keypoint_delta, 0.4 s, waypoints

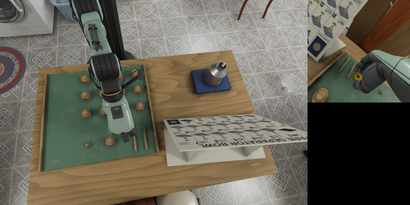R -65 636 138, 0 100 0, 22 0 -98, 27, tips 20 33 148, 31 78 150, 8 80 150, -13 51 67. Base. Camera 707, 6 94 35, 100 -6 0

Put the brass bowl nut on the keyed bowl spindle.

R570471544492500480510500520t500514497i499495498m500491497r500500500
